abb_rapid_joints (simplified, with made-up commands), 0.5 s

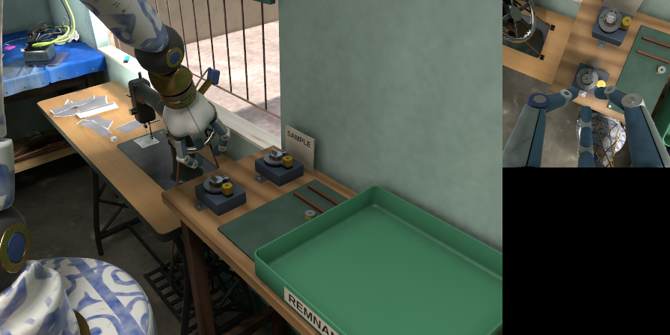R joints -43 21 -19 121 26 16 108, 487 217 138, 35 18 -92, -20 -94 -26, 29, tips 0 -22 147, 20 11 147, -19 11 147. Torso joints 518. Base. Camera 47 -451 588, 54 65 -53, 75 -66 -5
MoveAbsJ [-43.5,21.4,-19.2,121.4,26.0,16.4,107.5], v10, fine, tool0;
g_MoveTo 29.1;
Set_thumb [0.0,-22.5,147.0];
Set_index [19.8,11.3,146.6];
Set_middle [-19.3,11.4,146.8];
Set_torso [517.9];
Set_base [0.0,0.0,0.0];

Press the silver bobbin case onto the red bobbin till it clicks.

MoveAbsJ [-38.9,19.6,-13.8,124.9,28.1,11.1,101.4], v50, fine, tool0;
g_MoveTo 29.4;
Set_thumb [0.0,-22.4,147.0];
Set_index [20.1,11.5,146.4];
Set_middle [-19.5,11.7,146.9];
Set_base [0.0,0.1,0.0];
